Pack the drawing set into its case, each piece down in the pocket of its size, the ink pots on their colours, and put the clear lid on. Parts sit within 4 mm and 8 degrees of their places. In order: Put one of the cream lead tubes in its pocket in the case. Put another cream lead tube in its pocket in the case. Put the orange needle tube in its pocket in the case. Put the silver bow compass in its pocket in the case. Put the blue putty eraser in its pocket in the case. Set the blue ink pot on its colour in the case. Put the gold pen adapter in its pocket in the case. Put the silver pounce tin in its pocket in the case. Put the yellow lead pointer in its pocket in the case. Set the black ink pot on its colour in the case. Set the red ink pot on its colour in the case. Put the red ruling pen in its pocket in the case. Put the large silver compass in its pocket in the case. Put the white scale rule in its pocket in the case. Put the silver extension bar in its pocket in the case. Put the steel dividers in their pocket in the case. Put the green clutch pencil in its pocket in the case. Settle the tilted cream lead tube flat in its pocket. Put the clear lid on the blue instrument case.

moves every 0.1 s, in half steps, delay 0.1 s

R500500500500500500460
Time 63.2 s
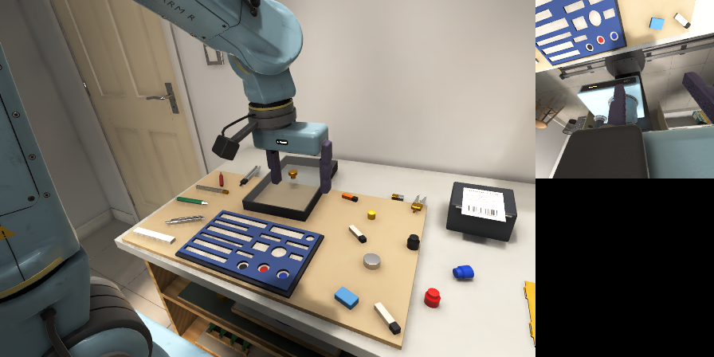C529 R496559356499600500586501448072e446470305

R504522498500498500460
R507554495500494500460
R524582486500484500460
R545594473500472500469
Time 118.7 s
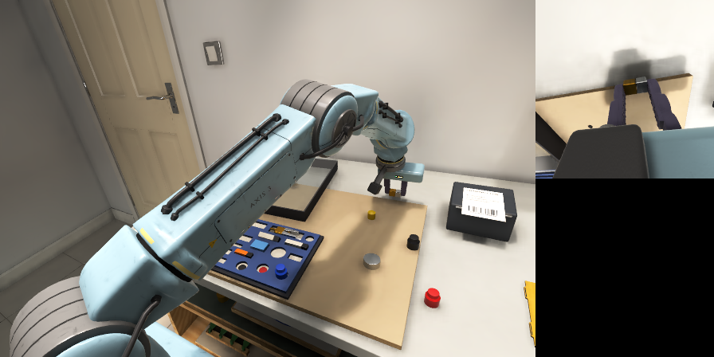C529 R568616428511597522587501450028e513534361

R423476443e469406456
R414490438
R408498434501502502500
R401500432
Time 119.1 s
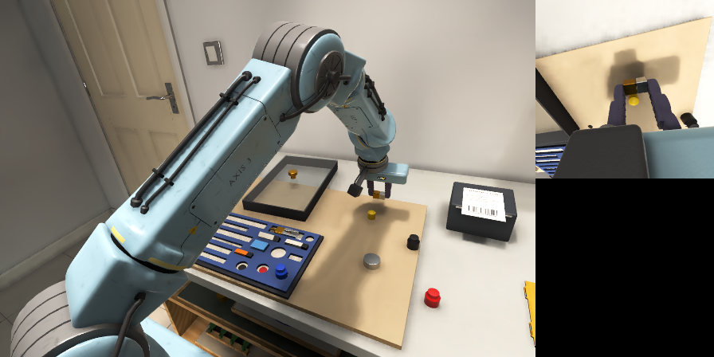C529 R552610416511597521587501450028e506514352

R398500429
R400500429
R400500429
R398500429
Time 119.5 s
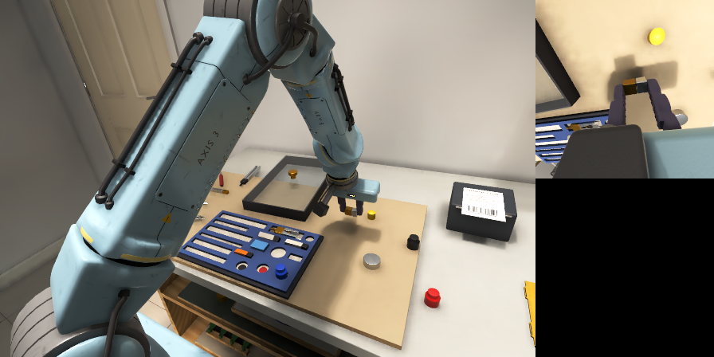C529 R530610401511597522586501450028e495499346

R399502431
R403502432
R410506437
R425516449
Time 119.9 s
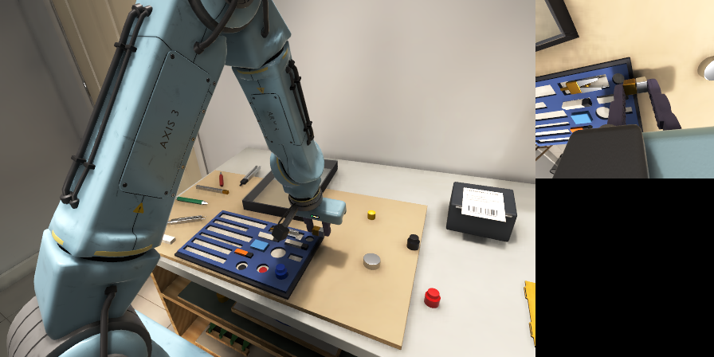C529 R509610385512597521586501450028e483489342

R449520465
R472516479
R487508490
R497504497
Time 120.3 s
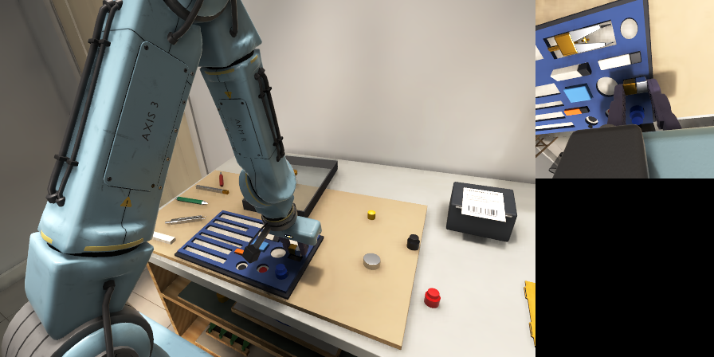C529 R497614377512597521586501450028e477487344

hold
hold
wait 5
R500502500
R500506500
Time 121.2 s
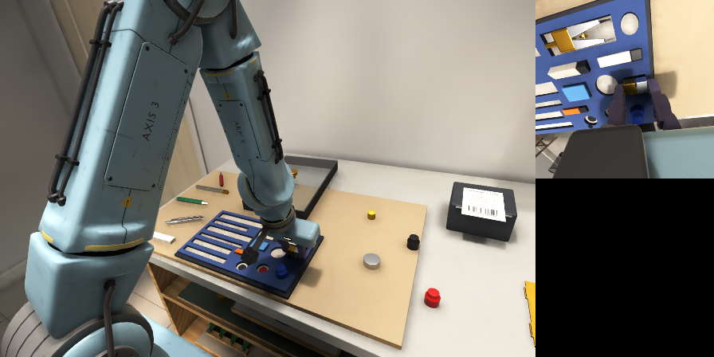C529 R496614377511597521586501450028e477487344

R500510500
R500512500
R499512498
R500508500
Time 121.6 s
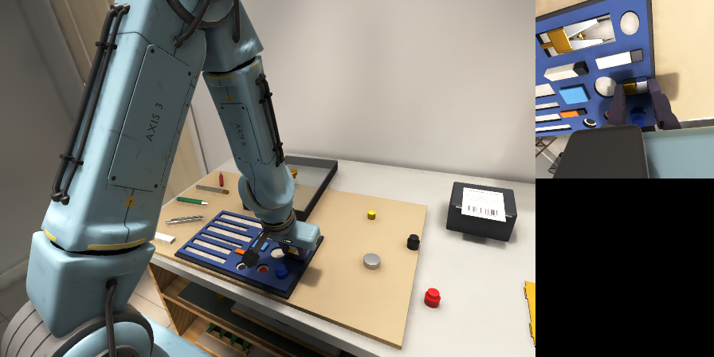C529 R496616377511597521586501450028e478488346

R500504500
R500502500
hold
hold
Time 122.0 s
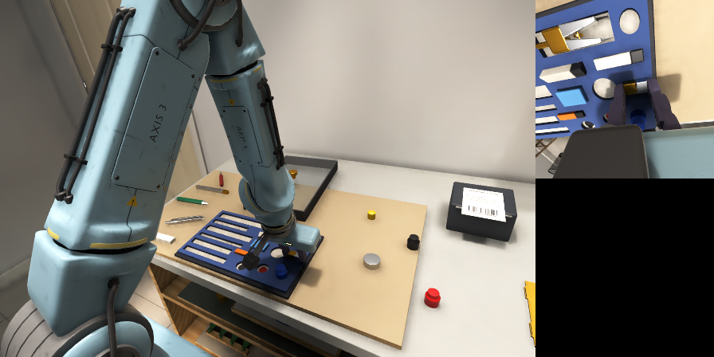C529 R496617376511597521586501450028e478489347

R500500500500500500510
R500500500500500500503
R500498500
R500492500
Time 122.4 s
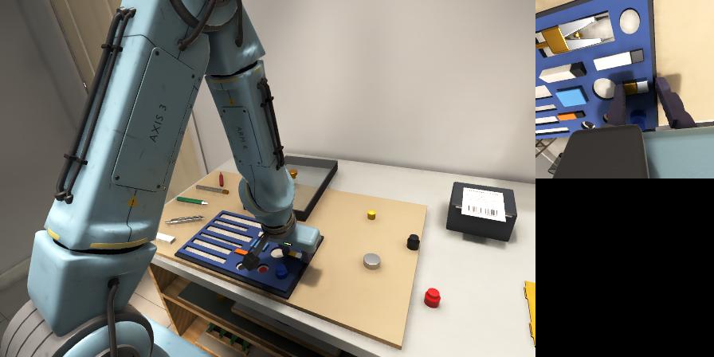C529 R496617376511597521586501450039e478489347

R500484500
R500472500
R508472499498502501500
R524482496497502503500
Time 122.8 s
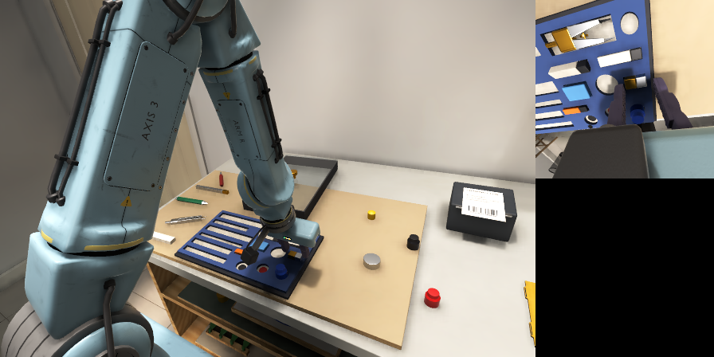C529 R496613376511597521586501450032e476487344

R550494490491500506509
R580500485486500508500
R600502481484502509500
R612502478483502511500
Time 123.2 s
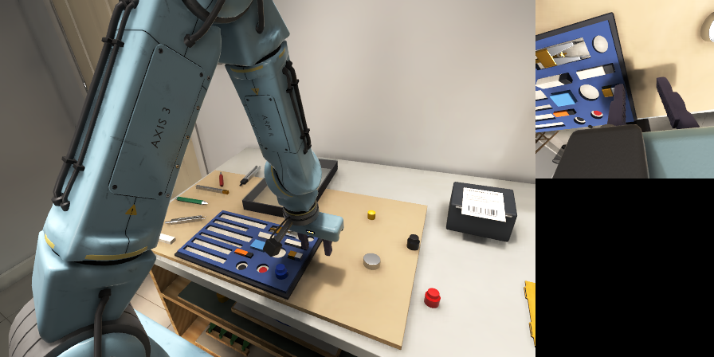C529 R509612374507599513586501449041e484487338

R608502480483502511500
R592508482486502508500
R564510487489500505500
R534508493494500502500
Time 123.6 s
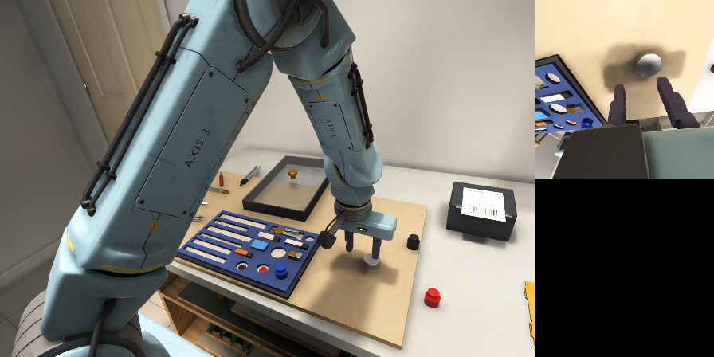C529 R531613370500600502585501448041e498495334

R514506498498500501500
hold
hold
hold
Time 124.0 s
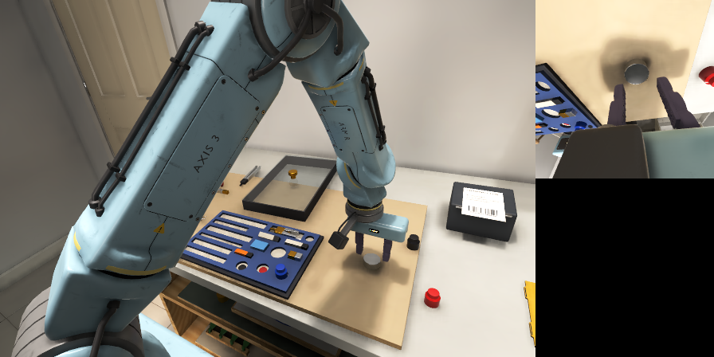C529 R534614370499600500585501448041e501497334

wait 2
R502506504
R502512506
R503518507
R502520506
